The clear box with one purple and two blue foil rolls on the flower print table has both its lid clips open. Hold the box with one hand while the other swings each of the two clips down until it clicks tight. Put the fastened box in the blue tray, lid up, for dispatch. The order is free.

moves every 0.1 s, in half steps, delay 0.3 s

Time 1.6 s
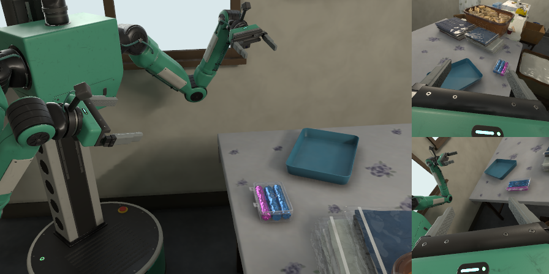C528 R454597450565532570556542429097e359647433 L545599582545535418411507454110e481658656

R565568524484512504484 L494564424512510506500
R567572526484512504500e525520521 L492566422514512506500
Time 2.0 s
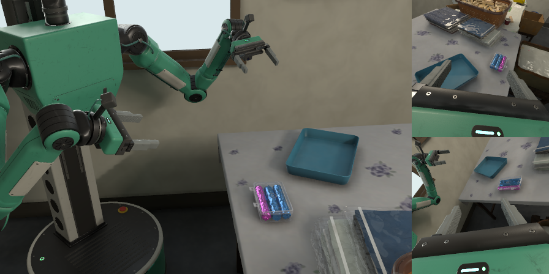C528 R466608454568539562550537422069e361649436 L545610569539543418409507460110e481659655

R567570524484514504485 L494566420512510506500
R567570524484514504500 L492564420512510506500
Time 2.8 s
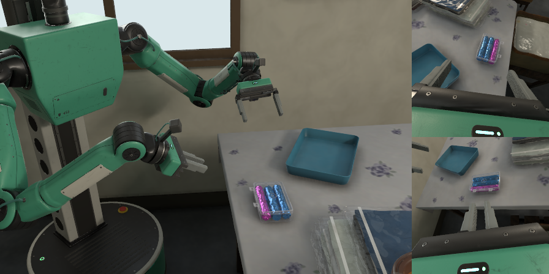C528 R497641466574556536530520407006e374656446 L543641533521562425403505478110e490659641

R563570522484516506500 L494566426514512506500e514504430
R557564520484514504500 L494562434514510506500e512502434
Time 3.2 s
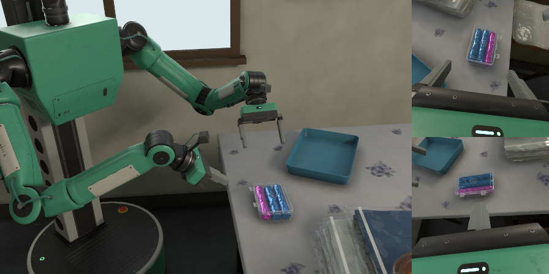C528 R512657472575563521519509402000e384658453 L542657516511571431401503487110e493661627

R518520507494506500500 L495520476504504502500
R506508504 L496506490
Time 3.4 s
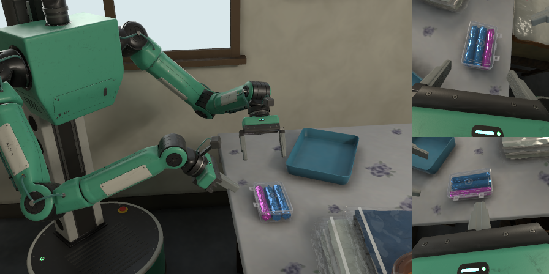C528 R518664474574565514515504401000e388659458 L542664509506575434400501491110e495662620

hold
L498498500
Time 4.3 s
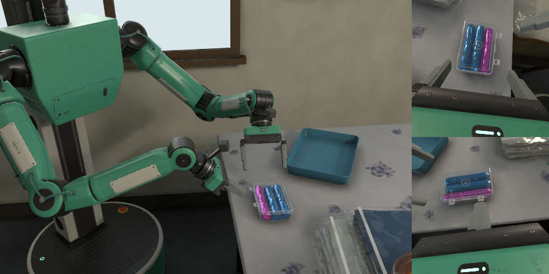C528 R522668476574566508511500401000e392659462 L541668504503577436400500494110e495662614

hold
L502512500
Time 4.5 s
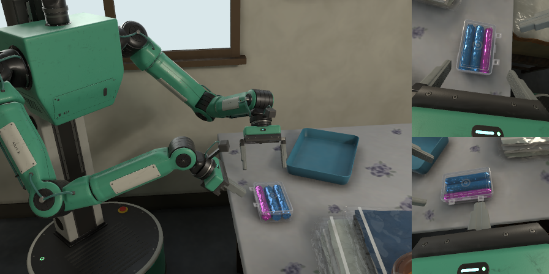C528 R522668475574566509511500401000e392659462 L541668504503577436400500494110e495662614

L506526498500498500500
L508540496
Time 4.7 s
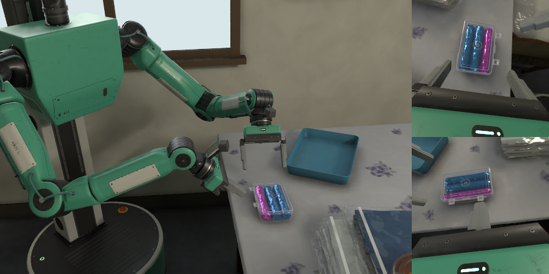C528 R522668475574566509511500401000e392659461 L541668504503577436400500494110e495662614

L510550494
L506552490
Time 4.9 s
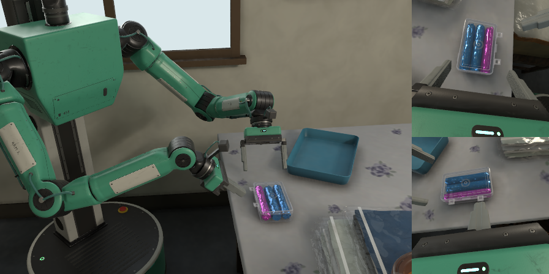C528 R522668475574566509511500401000e392659461 L542670504504577436400500494110e495662614

L500548488
L498538492
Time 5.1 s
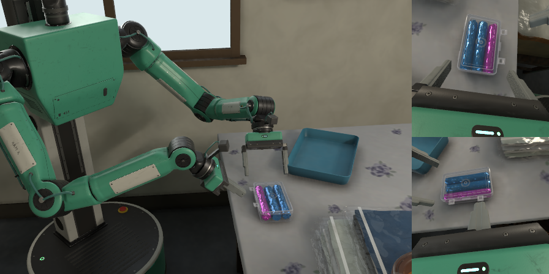C528 R522668475574566509511500401000e392659461 L543675504504577436400500494110e494663614

L498526494500498498473
L498514498e492508490
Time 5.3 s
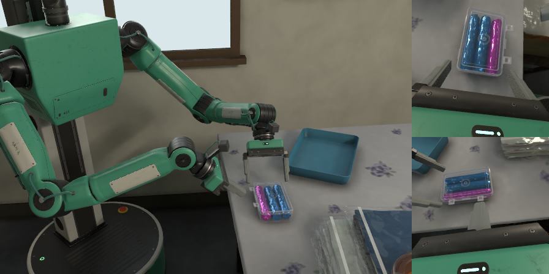C528 R522668475574566508511500401000e392659461 L544681503504577436400500494110e493664613

L498504498
hold
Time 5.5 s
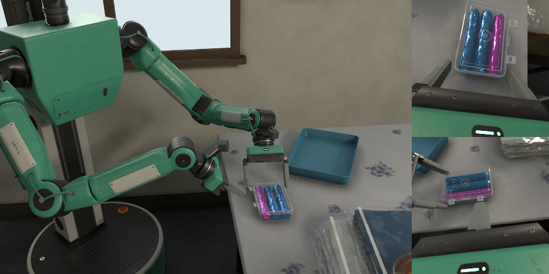C528 R522668475574566509511500401000e392659461 L544685502504577436400500494110e492665613

hold
R508514502
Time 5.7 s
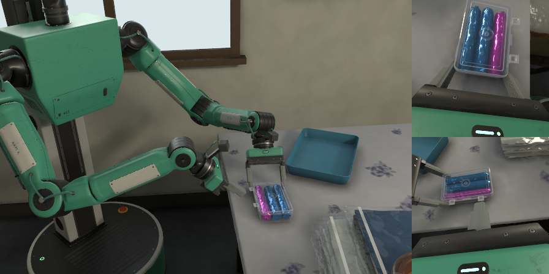C528 R522668475574566508511500401000e392659461 L544686502505577436400500493092e491666612

R518530503
R524540503 L498502500
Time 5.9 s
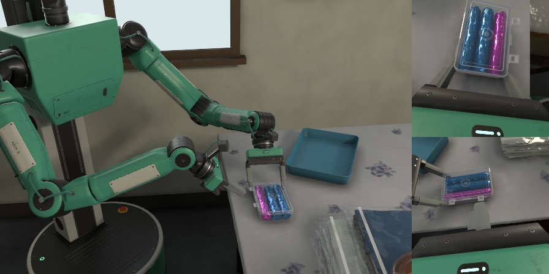C528 R522668475574566508511500401000e392659461 L544686502505577436400500493092e491666612

R526542503
R516540502
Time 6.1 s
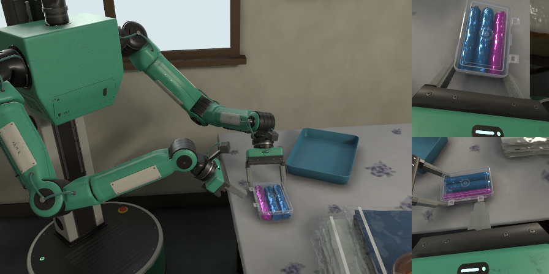C528 R523670476574566509511500401000e393659462 L544686502505577436400500493092e491666612

R506534502
R498526500
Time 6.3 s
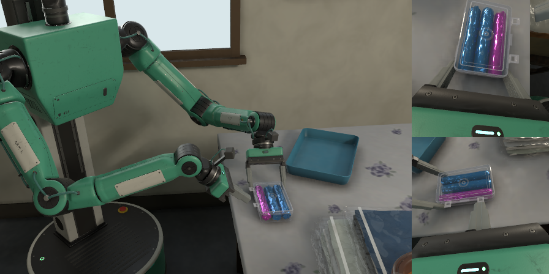C528 R526675476574566509511500401000e394659464 L544686502505577436400500493092e491666612

R500522500
R504516500
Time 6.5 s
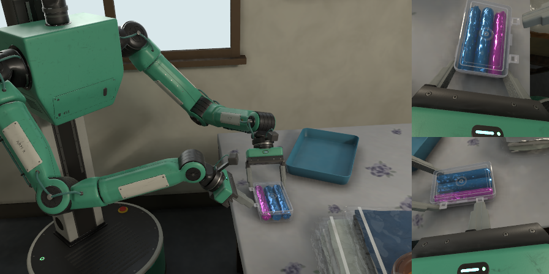C528 R528680476574566509511500401000e395660465 L544686502505577436400500493092e491666612

R508510502
R512504502
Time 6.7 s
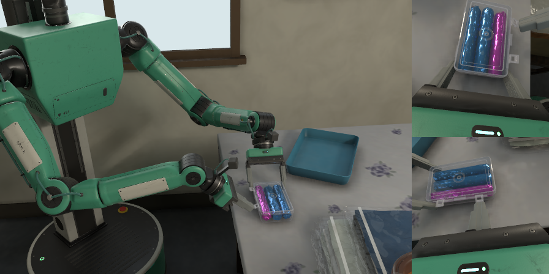C528 R528682476574566508511500401000e395661466 L544686502505577436400500492092e491666612

R514502502
hold
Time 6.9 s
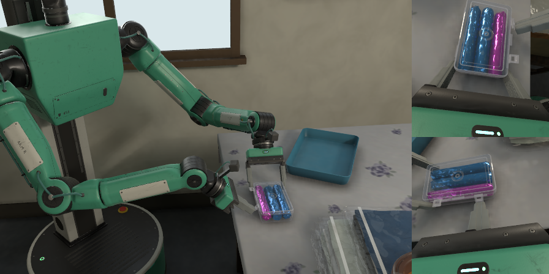C528 R529684476574566508511500401000e395661467 L544686502505577436400500493092e491666612

R504498502 L496502498
R502496500
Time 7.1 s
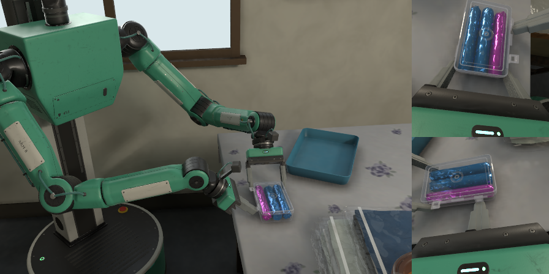C528 R530685476574566508511500401000e396660467 L544686502505577436400500492092e491666612

hold
R500496500
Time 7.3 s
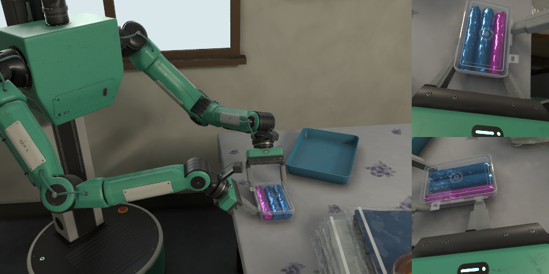C528 R531685476574566508511500401000e397660468 L544686502506577436400500491092e490666612

R488492504
R476488513
R471478535e486518510
R478468555500500500500
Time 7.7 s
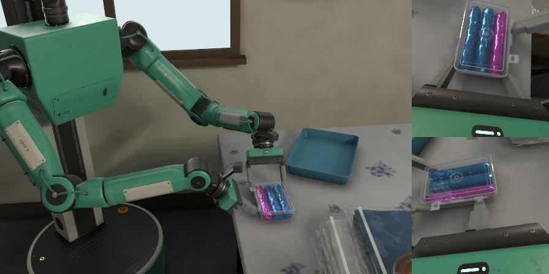C528 R531685476574566508511500401000e397660468 L544686502506577436400500491092e490666612

R488464564
R494472566 L496502500
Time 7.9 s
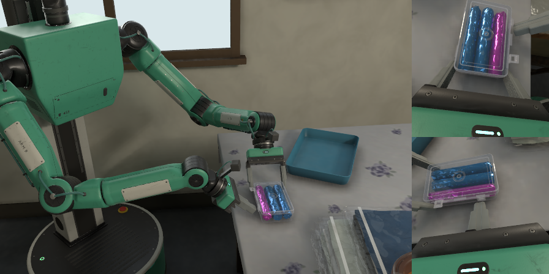C528 R529684478574566508511500401000e396661467 L544686502505577436400500492092e491666612

R500488552
R503502532
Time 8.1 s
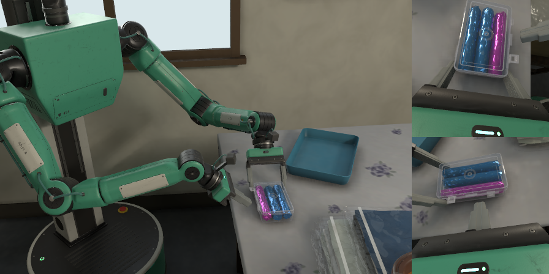C528 R526681484574566508511500401000e394663469 L544686502505577436400500492092e491666612

R502514516
R500522504
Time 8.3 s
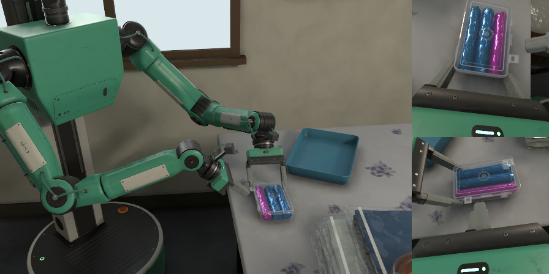C528 R526678491574566508511500401000e395664472 L544686502505577436400500493092e491666612

R498524500
R500524500
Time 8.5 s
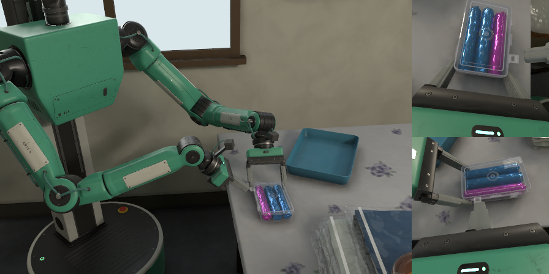C528 R526678495574566508511500401000e396664474 L544686502505577436400500493092e491666612

R506518500
R510508500
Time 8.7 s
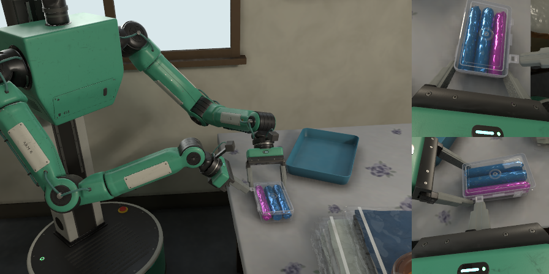C528 R527680495574566508511500401000e396665475 L544686502505577436400500493092e491666612

R512504500
R514502502
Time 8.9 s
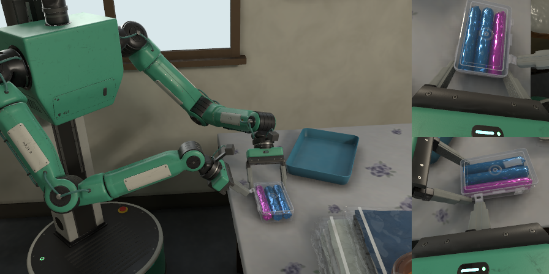C528 R527683495574566508511500401000e396666475 L544686502505577436400500492092e491666612

hold
hold
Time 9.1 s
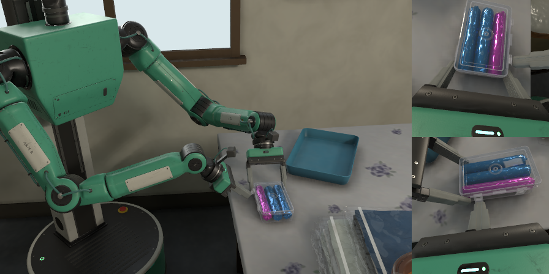C528 R528685495574566508511500401000e396665476 L544686502505577436400500492092e491666612

R502498500
hold
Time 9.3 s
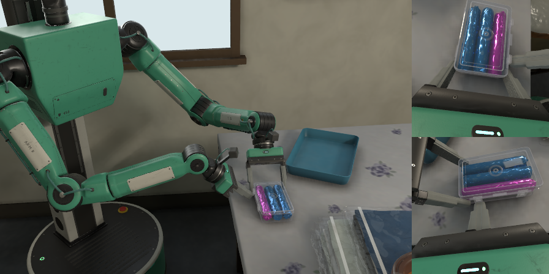C528 R529685495574567508511500401000e398665476 L544686502505577436400500492092e491666612

R500496500
R486490498
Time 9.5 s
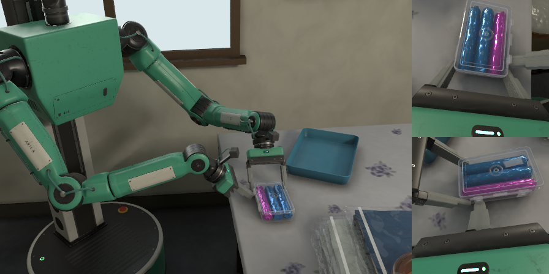C528 R530685496574567508511500401000e398664476 L544686502505577436400500492092e491666612

R468482497500500500519 L494500500
R448472496 L498494504502498500500
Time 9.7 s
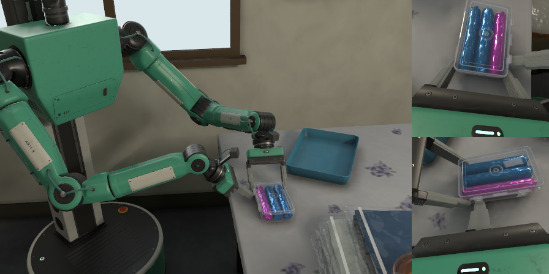C528 R530685496574567508511500401000e398664476 L544686502505577436400500492092e491666612

R434462494500500500540 L506482512502494500500
R432456492500500500540 L519464525500486500500
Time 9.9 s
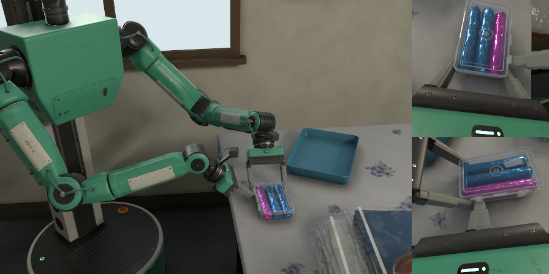C528 R529685496574567508511500401000e397665476 L544686502505577436400500492092e491666612

R434454492500500500540 L529448533498480500500
R440458492500500500540 L533444541498478500500
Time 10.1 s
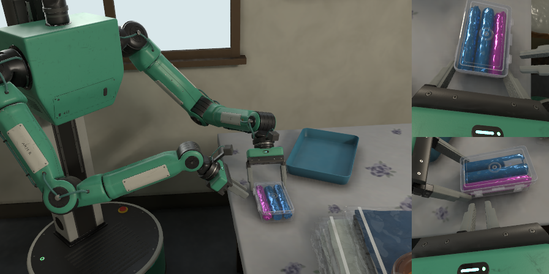C528 R523682495574567508511500401019e393666474 L544686502505577436400500492092e491666612

R448462492500500500531 L539444543498476500500
R462472493 L550458555500470500500e505494520
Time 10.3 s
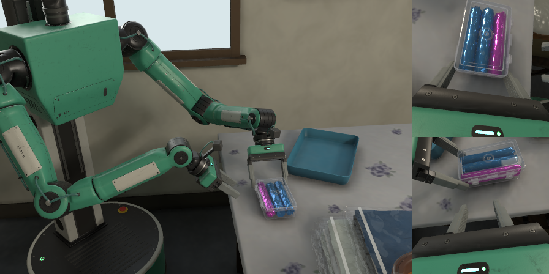C528 R516677494574567508511500401059e388668471 L546683504509577437401500487092e492665614

R478484497 L556476564500464500500e497500522
R490494498 L564490574500458498500
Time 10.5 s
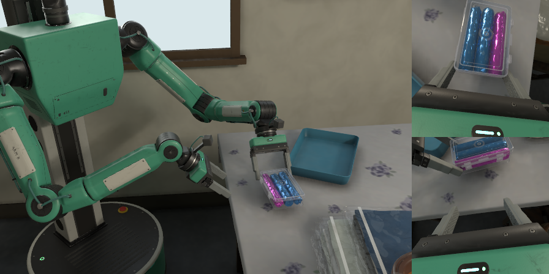C528 R510673493574567508511500401099e384669468 L550677509514577438402500479092e493664616

R496496500 L568496580500454498500
L568498580498454500500
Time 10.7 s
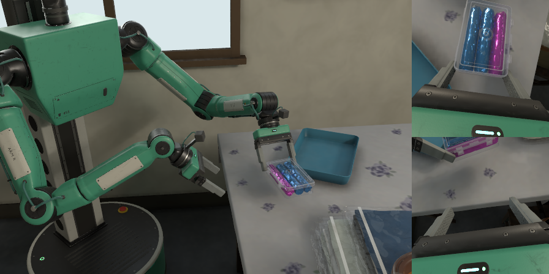C528 R505670492574567508511500401110e381669466 L556673515520577440405500468092e494663619

L568498582498454500500e494502516
L571498584500454498500e496502510
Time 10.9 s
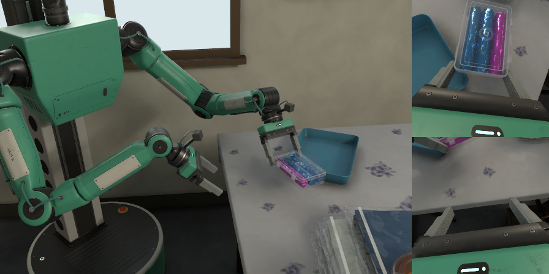C528 R504669492574567508511500401110e381669466 L563672523530577444412500453092e493662622

L568498582500456498500e500498506
L560498574500460498500
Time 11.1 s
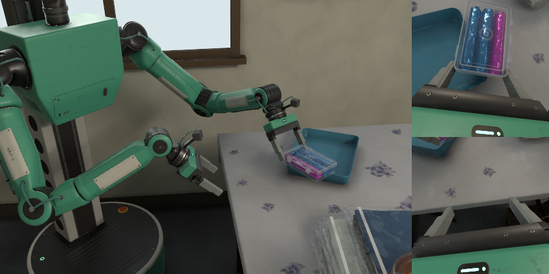C528 R504669492574567508511500401110e380669466 L571672532539577450421499438092e493662626

L550498565500464500500
L533498545500476500500
